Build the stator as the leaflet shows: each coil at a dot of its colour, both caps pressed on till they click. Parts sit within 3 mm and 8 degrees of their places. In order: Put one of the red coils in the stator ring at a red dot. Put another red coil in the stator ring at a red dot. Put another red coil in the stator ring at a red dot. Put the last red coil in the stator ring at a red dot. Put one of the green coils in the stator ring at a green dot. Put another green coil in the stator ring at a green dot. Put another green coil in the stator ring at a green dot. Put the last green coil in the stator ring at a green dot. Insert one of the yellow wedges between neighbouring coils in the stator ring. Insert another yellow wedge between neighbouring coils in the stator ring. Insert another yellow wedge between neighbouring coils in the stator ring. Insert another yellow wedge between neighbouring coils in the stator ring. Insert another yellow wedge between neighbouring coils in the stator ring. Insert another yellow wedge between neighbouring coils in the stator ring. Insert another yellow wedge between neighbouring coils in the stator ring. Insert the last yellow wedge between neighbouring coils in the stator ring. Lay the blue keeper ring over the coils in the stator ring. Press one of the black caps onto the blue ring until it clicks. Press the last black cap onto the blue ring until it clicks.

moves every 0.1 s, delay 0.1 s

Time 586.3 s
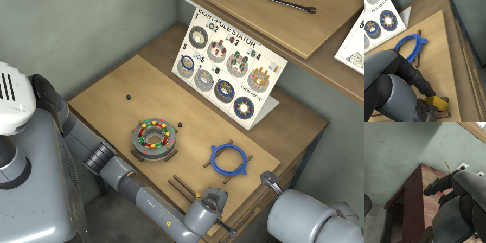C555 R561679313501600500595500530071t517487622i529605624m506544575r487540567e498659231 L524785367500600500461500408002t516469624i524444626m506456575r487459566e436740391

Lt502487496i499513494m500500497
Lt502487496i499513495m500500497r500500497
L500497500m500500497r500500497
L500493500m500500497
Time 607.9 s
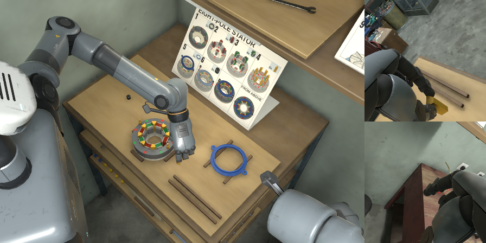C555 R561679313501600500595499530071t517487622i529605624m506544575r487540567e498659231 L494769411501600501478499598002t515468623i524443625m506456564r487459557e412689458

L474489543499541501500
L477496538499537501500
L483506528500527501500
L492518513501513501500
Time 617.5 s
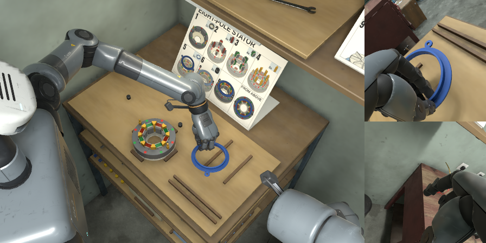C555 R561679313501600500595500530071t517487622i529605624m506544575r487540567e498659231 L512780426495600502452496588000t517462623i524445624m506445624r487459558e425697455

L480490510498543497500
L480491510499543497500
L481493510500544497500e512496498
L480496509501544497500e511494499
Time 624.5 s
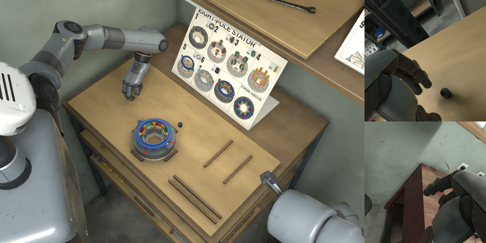C555 R561679313501600500595499530071t517487622i529605624m506544575r487540567e498659231 L451787491500600500545500589040t517482623i526425625m506425624r487460567e417692457

L479508501t500495500m500504500
L483511500t500496500i500505500m500504500
L494513499t500496500i500505500m500504500
L500512499i500505500m500504500
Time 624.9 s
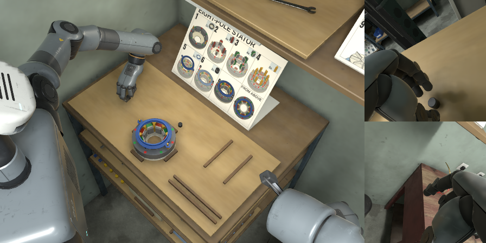C555 R561679313501600500595499531071t517487622i529605624m506544575r487540567e498659231 L445792491500600500546500589028t517476623i525432625m506430624r487460567e414694457

L501507500t500496500i500505500m500504500
L501503500t500496500i500505500m500504500
Lt500496500i500505500m500504500
Lt500496500i499505500m500504500
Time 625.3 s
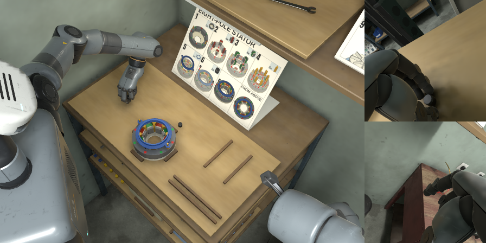C555 R561679313500600500595500530071t517487622i529605624m506544575r487540567e498659231 L445794491500600500546500589018t517471624i525438625m506436624r487460567e415695456

Lt500496500i499505500m500504500
Lt500496500i499506500m500504500
Lt500501500i500501500m500504500
Lt500501500m500504500
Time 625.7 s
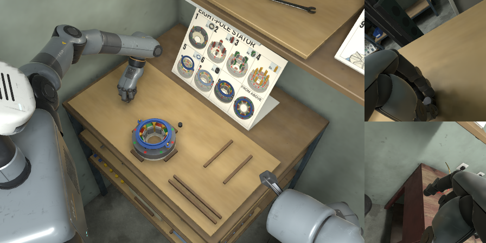C555 R561679313501600500595499530071t517487622i529605624m506544575r487540567e498659231 L445794491500600500546500589011t517469624i524442626m506440624r487460567e415695456

Lm500505500
L500498500m500505500
L500494499m500505500
L501485495500502500500t500494499i500504499m500501499
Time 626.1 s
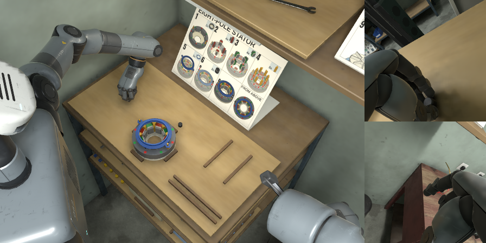C555 R561679313501600500595500530071t517487622i529605624m506544575r487540567e498659231 L445793491500600500546500589011t517471624i524442625m506445625r487460567e414694457

L505476487500505500500t501487497i499506498m500502498r500500497e487475507
L511473472500511500500t501487496m500503497e486469507
L516475458499516500500t501486496i499507498m500505497r500500497
L519475450499519500500t501485495i499508497m500507497r500500497
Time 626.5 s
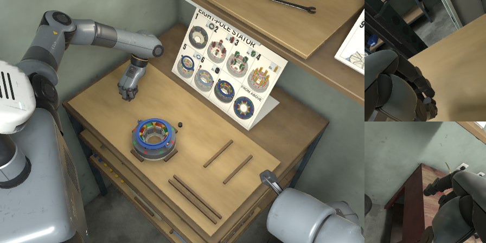C555 R561679313501600500595500530071t517487622i529605624m506544575r487540567e498659231 L448784483500600501556500583007t517467623i524443625m506444624r487459564e410685459

L521475447499521500500t501484494i499510496m500508496r500500497
L519478450499520500500t502482494i499511496m500509496r500500497
L516484456499517500500t502480492i499512495m500510495r500500497
L512496467499512500500t502479492
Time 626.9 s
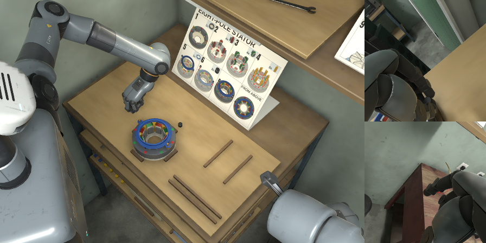C555 R561679313500600500595500530071t517487622i529605624m506544575r487540567e498659231 L457774461500600501578500563006t517467623i524443625m506445624r487459560e407677460

L509506478499508500500r500499497
L504507490499504500500
Lt502485496i499509497m500507497
Lt502486496r500499499
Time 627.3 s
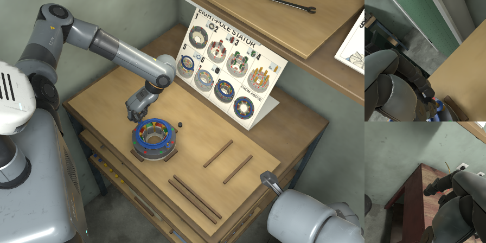C555 R561679313501600500595500530071t517487622i529605624m506544575r487540567e498659231 L460775453500600500584500554006t517467623i524443625m506445624r487458557e409680460

hold
L499500500500500501500r500499499
L499502500500501503500
L499504500499501506500
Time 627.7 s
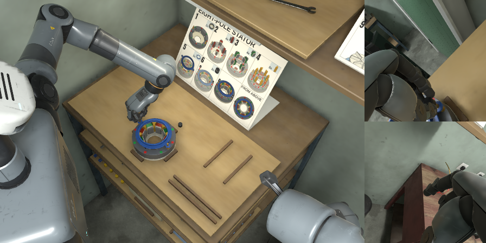C555 R561679313501600500595499530071t517487622i529605624m506544575r487540567e498659231 L459775453498600500584502554006t517467623i524443625m506445624r486457556e410681460

L500504500
L500504500
L500503500
L499503500
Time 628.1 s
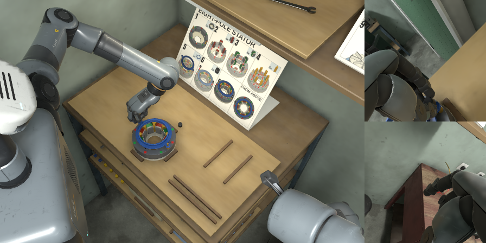C555 R561679313500600500595500530071t517487622i529605624m506544575r487540567e498659231 L459777453494600499584506553006t517467623i524443625m506445624r486457556e412683459

L499502500
L500502500
L500502500
L500501500
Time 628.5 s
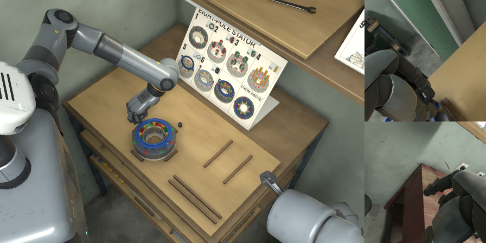C555 R561679313501600500595499530071t517487622i529605624m506544575r487540567e498659231 L459778453494600499584506553006t517467623i524443625m506445624r486457556e412684459

hold
hold
L500503499501500500500t502482494i499510496m500508496
L500507498
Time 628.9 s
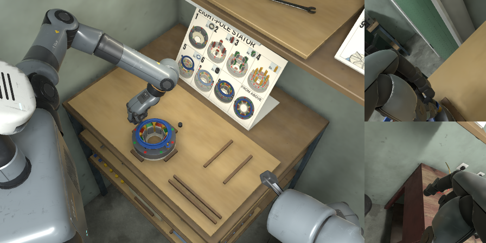C555 R561679313501600500595499530071t517487622i529605624m506544575r487540567e498659231 L459778453494600499584505553006t517467623i524443625m506445624r486457556e412684459

L499509499501500500500
L499510499t502480493i499511496m500508496
L499512499t502477491i499512495m500509495
L499513499t503474490i499513495m500510495
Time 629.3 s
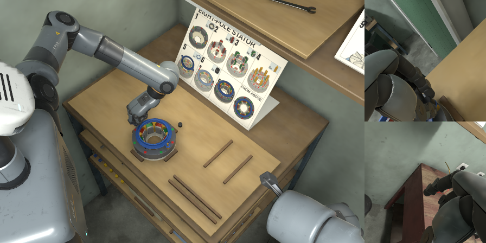C555 R561679313501600500595499530071t517487622i529605624m506544575r487540567e498659231 L459780452494600501584504553006t517467623i524444624m506446623r486457556e413686459

Lt503473489m500511495
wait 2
L500505500
L499501500
L499498499
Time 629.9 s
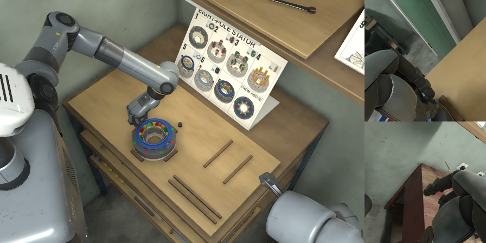C555 R561679313501600500595499530071t517487622i529605624m506544575r487540567e498659231 L459780453495600501584504553005t517467623i524444625m506446623r486457556e412686459

L499497499
Lt503477491m500510494
Lt503475490i499514494m500511493
Lt503474489m500512493
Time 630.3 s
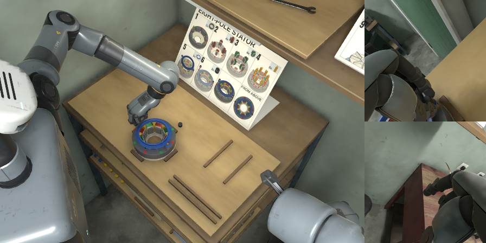C555 R561679313500600500595500530071t517487622i529605624m506544575r487540567e498659231 L459780453494600500584505553006t517467623i524444625m506446624r486457556e412685459

hold
Lt502479493i499510496m500509496
L500499499t501493498i500504499m500503499
L500500499t500501500i500499500m500499500
Lt500501500i500499500
Lt500501500i500498500m500498500
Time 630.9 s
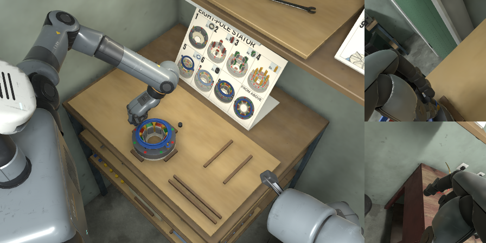C555 R561679313501600500595499530071t517487622i529605624m506544575r487540567e498659231 L459780452494600500584505553009t517469624i524442625m506445624r486457556e412685459

Lt500501500i500498500m500497500
L500499500t500504499i501493499m500491500r500501502
L500494500t500511499i501488499m500486500r500501505
L500488500t500513500i501485500m500484501r500503506
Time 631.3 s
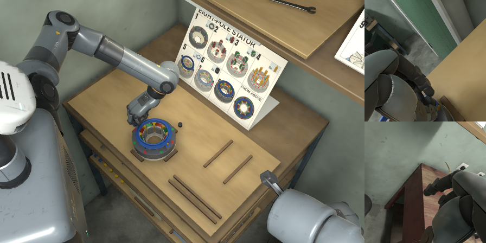C555 R561679313501600500595500530071t517487622i529605624m506544575r487540567e498659231 L459779452494600500584505553017t517472623i525438624m506439624r487458557e412685459

L506481501500497500500t500508501r500502506e500487502
L515478504500491499500r500501505
L534487507501480499500i500499500r500500504
L550499510501470499500
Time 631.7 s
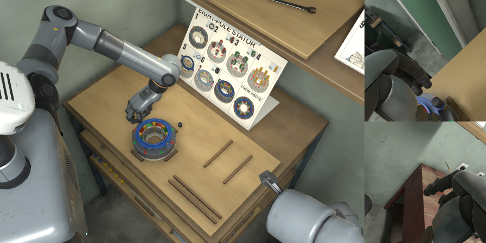C555 R561679313501600500595499530071t517487622i529605624m506544575r487540567e498659231 L464772453495600500579503562040t517482624i526425625m506425625r487460565e414682460

L560506511501465498500
L560510511501465498500
L551520509501470498500
L541530507501475498500
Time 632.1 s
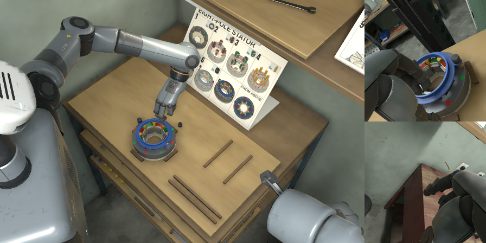C555 R561679313501600500595500530071t517487622i529605624m506544575r487540567e498659231 L489775458497600499539502592040t517482624i526425625m506425625r487460566e429693455

L531532506501481498500
L522527504501486498500
L512517503
L503507501501498499500
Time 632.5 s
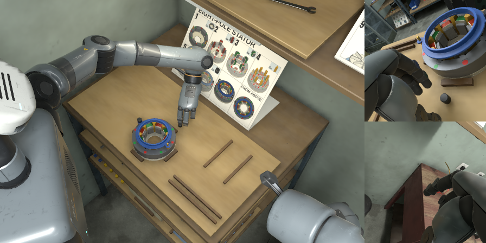C555 R561679313501600500595499530071t517487622i529605624m506544575r487540567e498659231 L501786460499600499515501599040t517482624i526425625m506425625r487460566e438700449

hold
hold
L488503496t500496500i500503500m500503500e485495507
L479508493t500493500i500505500m500505500e476496510
